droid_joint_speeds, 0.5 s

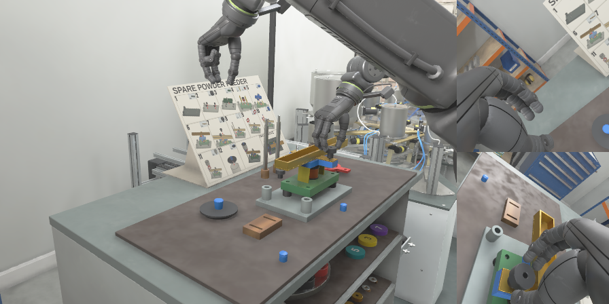R joints 114 60 -116 124 105 -40 -13, 429 -124 151, 2 3 -100, 35 94 3, 31, tips 13 17 104, 20 61 105, 5 61 105, -8 33 54, -18 33 48. L joints 135 40 -113 105 91 -71 64, 534 138 321, 0 0 -100, -100 0 0, 25, tips 13 -21 105, 20 -58 105, 5 -58 105, -8 -34 56, -18 -33 50. Torso joints 717. Base. Camera 29 688 397, 64 -71 -29, -75 -67 0

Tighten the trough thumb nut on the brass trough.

[-0.29, -0.53, 0.27, -0.76, 0.72, -1.18, -1.91, 0.62, 0.000, 0.002, 0.000, 0.000, 0.000, 0.000, 0.000, 0.000, 0.000, 0.000, 0.002, 0.003, -0.001, 0.000, 0.002, 0.00, 0.00, 0.00, 0.01, 0.00, 0.00, 0.00, 0.69, 0.000, 0.000, 0.000, 0.000, 0.000, 0.000, 0.000, 0.000, 0.000, 0.000, 0.000, 0.000, 0.000, 0.000, 0.000, 0.000, 0.000, 0.000, 0.000]
